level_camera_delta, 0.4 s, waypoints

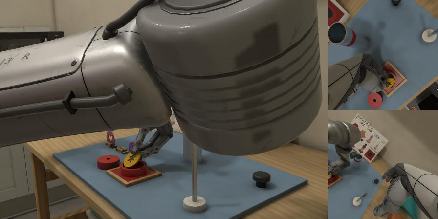R 67 91 609, 0 100 0, 71 1 71, 84, tips 10 1 133, 25 101 135, 7 101 135, -11 102 132. L -70 295 802, -64 69 -34, -60 -73 -32, 0, tips 17 -41 134, 25 -57 135, 6 -55 135, -11 -51 131. Camera 365, 0 23 97, 100 2 0

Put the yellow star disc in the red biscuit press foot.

R500500500500500500499t500500500i500500500m500500500r500500500 L498509499500500500500t498490497i499505498m500505497r500500500
